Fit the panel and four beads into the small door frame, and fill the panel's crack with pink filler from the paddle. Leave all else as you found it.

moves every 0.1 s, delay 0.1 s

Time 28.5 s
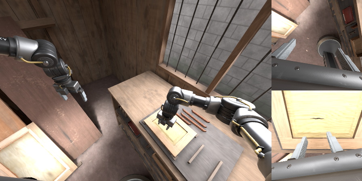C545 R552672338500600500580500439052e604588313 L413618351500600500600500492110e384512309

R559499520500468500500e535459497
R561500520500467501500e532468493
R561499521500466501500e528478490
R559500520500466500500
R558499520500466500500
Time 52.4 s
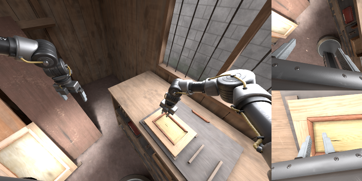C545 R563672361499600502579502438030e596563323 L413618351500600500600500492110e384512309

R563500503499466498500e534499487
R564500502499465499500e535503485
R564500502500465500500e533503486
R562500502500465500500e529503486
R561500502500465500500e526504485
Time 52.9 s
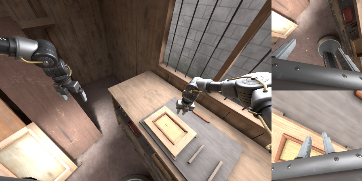C545 R594672362500600500600500492030e611564316 L413618351500600500600500492110e384512309

R561500503500465500500e522507486
R562500503500465500500e518509487
R562500503500465500500e512511490
R559500502500467500500e506510493
R552499502501470499500e503511498
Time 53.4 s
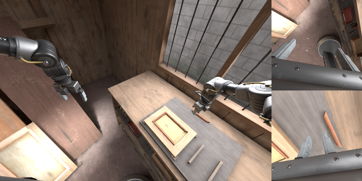C545 R621672363499600500590501543030e619567312 L413618351500600500600500492110e384512309

R532499502501481499500
R513500501
R502500500500498500500
hold
hold
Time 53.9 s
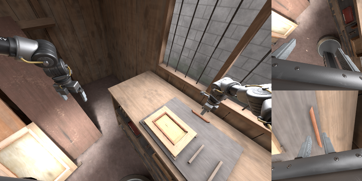C545 R632672364500600500578500563030e619571311 L413618351500600500600500492110e384512309

hold
R499513500
R498525500
R498531499
R499526500
R500518500
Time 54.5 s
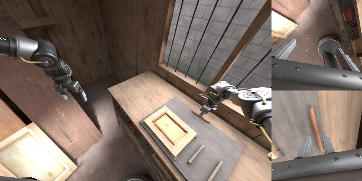C545 R632680364499600500578500562030e613580312 L413618351500600500600500492110e384512309

R500510500
hold
hold
hold
R500500500500500500470
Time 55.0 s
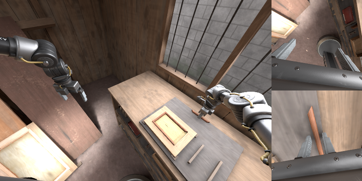C545 R632684364500600500578500562030e611582312 L413618351500600500600500492110e384512309

hold
hold
hold
hold
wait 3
R500484500
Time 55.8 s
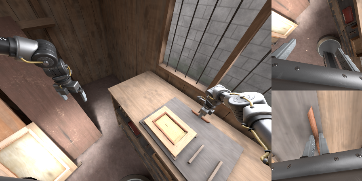C545 R632684364500600500578500562013e611582312 L413618351500600500600500492110e384512309

R498469498500501500500
R489466491500510500500
R477477480499520500500
R465487470499530500500
R456494465500537500500
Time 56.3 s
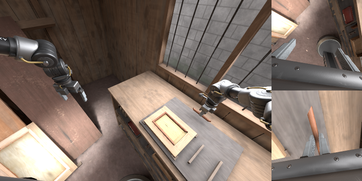C545 R626673359500600500588500548013e626570306 L413618351500600500600500492110e384512309

R452499462500540500500
R451500461500541501500
R450501460500542501500
R450501460500542501500
R451501460499542501500e499513497
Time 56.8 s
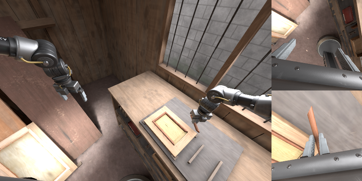C545 R603672340501600501598500482013e634574297 L413618351500600500600500492110e384512309

R451500460499542501500e494512502
R451500461499542501500e490514505
R454502463499540500500e487516507
R469507474500529500500e488515506
R484511487500515500500
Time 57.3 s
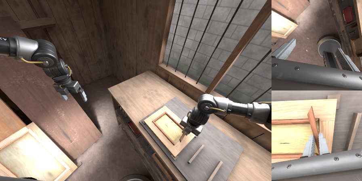C545 R580673322500600500565500424013e630581299 L413618351500600500600500492110e384512309

R495510495
hold
hold
hold
hold
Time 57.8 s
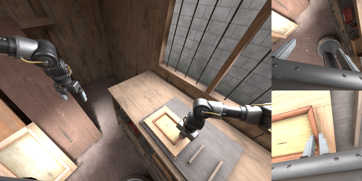C545 R578676320500600500559500419013e629582299 L413618351500600500600500492110e384512309

R500503500
R501507499
R501508499
R500505500500500501500
R499503501
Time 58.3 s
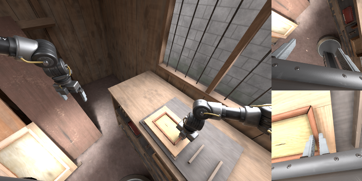C545 R578678320500600500559500419013e629584299 L413618351500600500600500492110e384512309

R499501502
R499502501
hold
R501502499498500499500
R502502498497500497500
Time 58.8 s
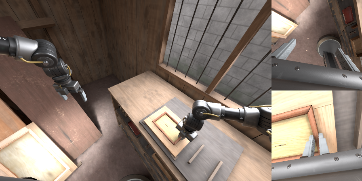C545 R578679320499600500559500419013e629584299 L413618351500600500600500492110e384512309

R501502498494500496500
R501502498493500495510e483496516
R500501499495500496508
R501501499
hold
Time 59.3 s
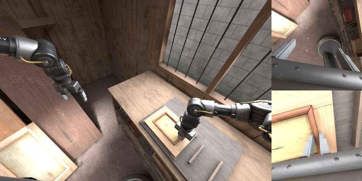C545 R578680319505600492559490420021e623583304 L413618351500600500600500492110e384512308

R501500500500500500500
hold
hold
hold
hold
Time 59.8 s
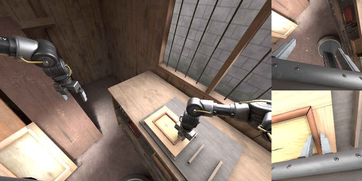C545 R578680320506599492559490420021e623583304 L413618351500600500600500492110e384512309

R501486498500500500511e503483504
R504474493500501500518e507470505
R514476480500506501500e520474492
R524488464499511502513e534488474
R532498453499515502500e543497460
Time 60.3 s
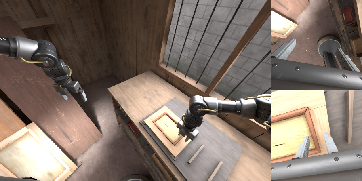C545 R582673315505600492555490417045e631575301 L413618351500600500600500492110e384512309

R536501449500516503504e544497452
R536503449500516503500e543498446
R535502449500516502500e540497442
R534502449500516502500e537495437
R535502449500516502500e534490433
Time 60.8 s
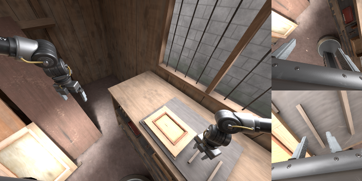C545 R598673291498600491531492405050e650574274 L413618351500600500600500492110e384512309

R536503449500516502500e530486430
R536503448501516502500e524482428
R536503447501516502500
R535502448501516502500
R535502449501516503500
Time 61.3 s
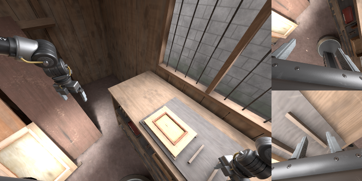C545 R614674268493600493507494400050e660567247 L413618351500600500600500492110e384512309

R535502450501516502500
R535502450501515502500
R534502451501515502500
R534502451502515502500e493477458
R533502451502515502500e492480464
